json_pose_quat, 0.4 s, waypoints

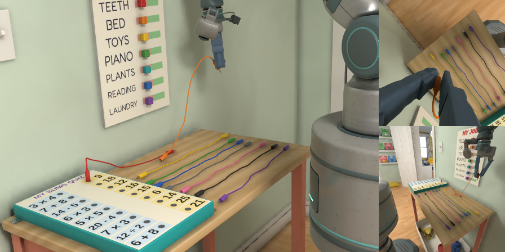R 454 -501 265, -10 -2 -100, -20 98 0, 10. Base. Camera 187 1064 535, 23 -93 -29, -97 -22 -5
{"arm": {"position": [0.454, -0.501, 0.265], "rotation": [0.049, 0.101, -0.994, 0.004], "gripper": 0.010}, "base": [0.000, 0.000, 0.000]}

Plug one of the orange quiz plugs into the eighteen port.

{"arm": {"position": [0.449, -0.457, 0.336], "rotation": [-0.102, -0.066, -0.993, -0.001], "gripper": 0.000}}
